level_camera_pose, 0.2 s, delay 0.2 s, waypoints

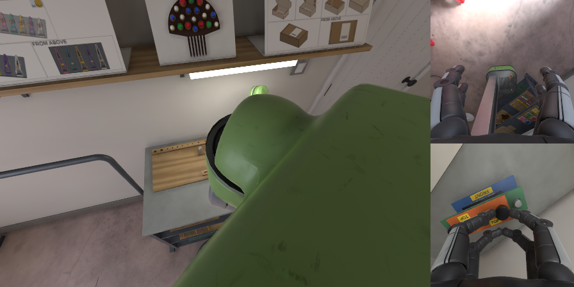R 214 712 675, -1 100 0, -88 0 47, 20, tips 19 -17 147, 18 18 146, -18 6 142, -18 -6 142. L -299 606 -563, 0 100 0, -82 0 58, 126, tips 18 74 147, 18 -74 147, -18 -74 147, -18 74 147. Base. Head -60 52. Camera 1666, 0 78 62, 100 0 0
R553678419499600500412500547020t500500500i500500500m500500500r500500500 L425652109500600500418500558126t500500500i500500500m500500500r500500500 B500500500 E500500

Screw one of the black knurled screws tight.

R556678416500600500489500599005t499512496i500482493m500496498r500504498 L425652109501600500418500558126 E499500
